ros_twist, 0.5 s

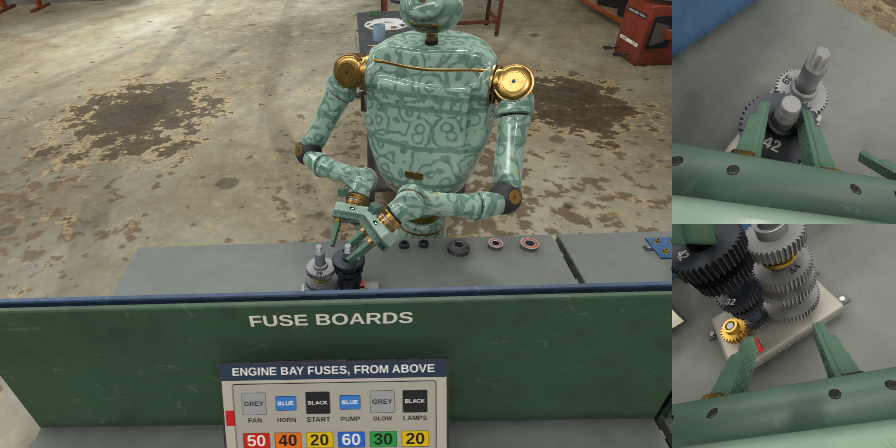R 432 -123 127, 82 2 -57, 0 -100 -3, 60. L 538 -61 197, 57 -60 -56, -72 -69 1, 31. Base. Camera 1419 330 1018, -72 -35 -60, -40 92 -5

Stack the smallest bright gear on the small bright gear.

right_twist: {linear: {x: -0.003, y: 0.004, z: -0.005}, angular: {x: 0.00, y: 0.00, z: 0.00}}
right_gripper: {position: 0.060}
left_twist: {linear: {x: -0.002, y: 0.004, z: 0.002}, angular: {x: 0.01, y: 0.01, z: 0.00}}
left_gripper: {position: 0.045}
cmd_vel: {linear: {x: 0.000, y: 0.000}, angular: {z: 0.000}}
